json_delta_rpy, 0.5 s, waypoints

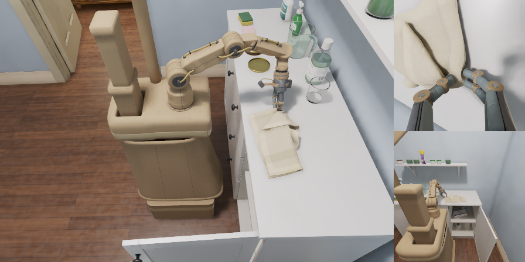R 468 -30 898, 0 -43 -90, 0 90 -43, 12, tips 0 -14 122, 10 13 123, -10 12 123. Camera 156 -805 1749, -3 61 -79, 100 -1 -4

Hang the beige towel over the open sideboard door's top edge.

{"arm": {"position": {"x": -0.6, "y": 0.1, "z": -1.1}, "grip": 0.22, "thumb": {"thumb_x": 0.0, "thumb_y": -5.7, "thumb_z": 0.4}, "index": {"index_x": 0.0, "index_y": 6.0, "index_z": 0.0}, "middle": {"middle_x": 0.0, "middle_y": 6.0, "middle_z": 0.0}}}
